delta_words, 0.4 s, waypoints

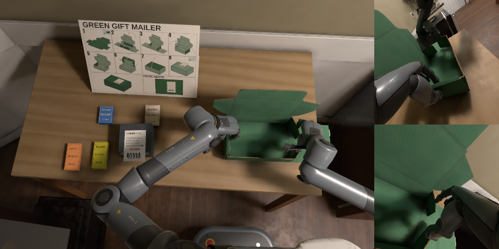R 379 1128 364, -1 100 1, 27 -1 96, 47, tips 16 4 124, 28 91 124, 6 44 75, -13 40 66. L 125 1150 376, 1 100 0, -97 1 -25, 0, tips 17 -36 122, 25 -60 124, 6 -45 63, -14 -43 56. Base. Camera 1213, -1 94 35, 100 2 0

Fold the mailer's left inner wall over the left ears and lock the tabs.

R left 2 down 3 near 1 tipnear 5 cw 5 close 5i499490501m500500500r500500500 L away 1 tipaway 0t504486495i499517493m500500500r500499499 B500500500
